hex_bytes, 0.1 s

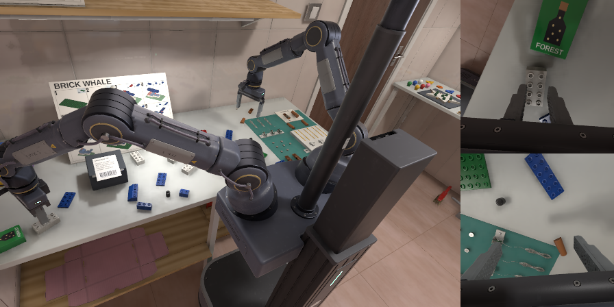R 171 629 1102, 1 100 0, -81 1 59, 103. L -466 704 480, 0 100 -1, -81 1 58, 29. Base. Camera 1551, 9 63 77, 99 -13 0

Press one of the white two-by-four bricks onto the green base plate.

8008008008008008000F4800800800800800800BC0800800800
